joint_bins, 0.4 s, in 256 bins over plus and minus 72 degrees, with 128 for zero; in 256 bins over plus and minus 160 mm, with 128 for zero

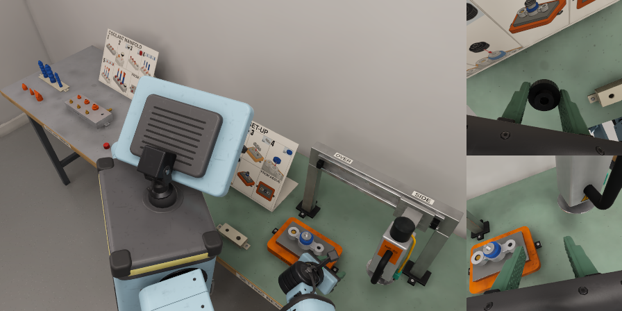R joints 101 62 -100 140 33 -62 -106, 440 -186 220, 74 26 -62, 33 -94 1, 56. L joints 104 81 -108 138 -101 80 50, 277 336 119, 0 0 -100, -15 -99 0, 41. Torso joints 509. Base. Camera 13 -618 1248, 21 67 -71, 94 -33 -3

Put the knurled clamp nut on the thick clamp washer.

146 147 135 122 162 136 100 130 131 88 132 116 137 128 157 3 127 128 128 128
